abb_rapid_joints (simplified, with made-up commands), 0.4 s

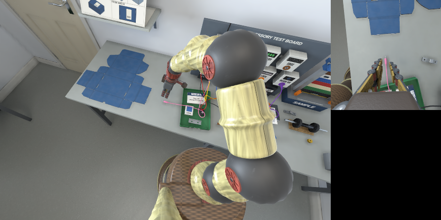R joints -19 6 44 92 16 32 -67, 529 219 122, 6 17 -98, 95 -30 0, 22. Torso joints 187. Base. Camera 39 197 907, 43 2 -90, 5 -100 0
MoveAbsJ [-19.4,6.2,44.3,92.2,16.1,31.6,-66.6], v10, fine, tool0;
g_MoveTo 22.2;
Set_torso [187.5];
Set_base [0.0,0.0,0.0];

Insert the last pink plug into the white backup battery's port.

MoveAbsJ [-20.3,10.1,46.3,89.1,19.4,30.0,-74.5], v150, fine, tool0;
